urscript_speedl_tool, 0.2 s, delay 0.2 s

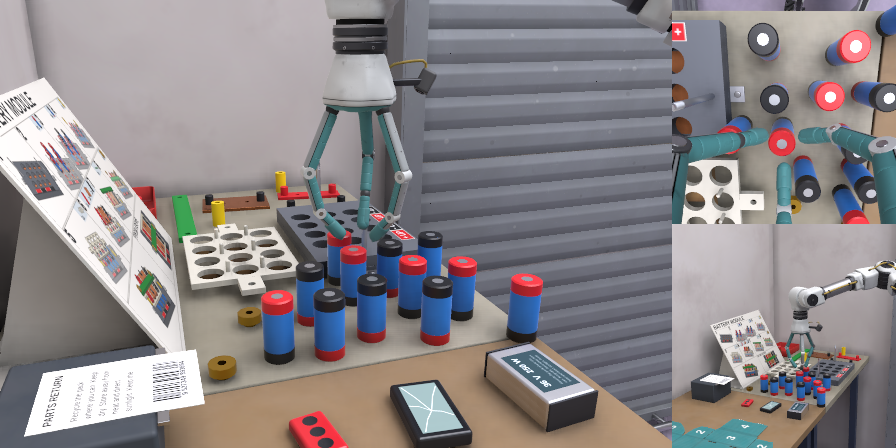R 27 221 652, 0 100 1, -21 1 -98, 35, tips 0 -25 199, 20 12 198, -20 12 198. Base. Camera 320, 0 31 95, 100 1 0

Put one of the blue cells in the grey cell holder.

speedl(in_tool([0.000, 0.000, 0.000, 0.00, 0.00, 0.00]), a=5)
rq_move(195)
set_thumb([0.000, 0.000, 0.000])
set_index([0.000, 0.000, 0.000])
set_middle([0.000, 0.000, 0.000])
set_base([0.000, 0.000, 0.00])
